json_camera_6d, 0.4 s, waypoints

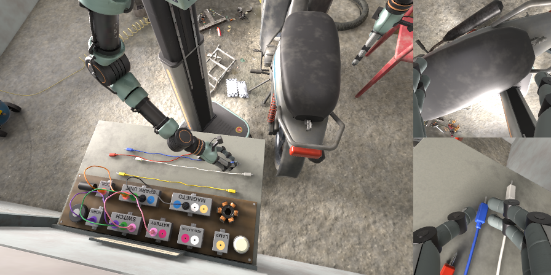R 100 93 849, 81 36 46, 11 68 -73, 14, tips 0 -16 146, 12 15 147, -12 14 147. L 558 -315 758, 9 39 91, -64 72 -24, 126, tips 0 75 145, 12 -74 147, -12 -74 147. Base. Camera 844, -10 -39 -91
{"right": {"position": [0.100, 0.093, 0.849], "rotation": [0.572, -0.643, -0.509, 0.111, 0.676, -0.728], "gripper": 0.014, "thumb": [0.000, -0.016, 0.146], "index": [0.012, 0.015, 0.147], "middle": [-0.012, 0.014, 0.147]}, "left": {"position": [0.558, -0.315, 0.758], "rotation": [0.759, 0.567, -0.322, -0.645, 0.724, -0.245], "gripper": 0.126, "thumb": [0.000, 0.075, 0.145], "index": [0.012, -0.074, 0.147], "middle": [-0.012, -0.074, 0.147]}, "base": [0.000, 0.000, 0.000]}

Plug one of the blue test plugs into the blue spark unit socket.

{"right": {"position": [0.100, 0.094, 0.853], "rotation": [0.575, -0.645, -0.503, 0.112, 0.672, -0.732], "gripper": 0.003, "thumb": [0.000, -0.012, 0.146], "index": [0.012, 0.005, 0.146], "middle": [-0.012, 0.011, 0.146]}, "left": {"position": [0.559, -0.315, 0.758], "rotation": [0.759, 0.567, -0.321, -0.645, 0.724, -0.245], "gripper": 0.126, "thumb": [0.000, 0.075, 0.145], "index": [0.012, -0.074, 0.147], "middle": [-0.012, -0.074, 0.147]}, "base": [0.000, 0.000, 0.000]}
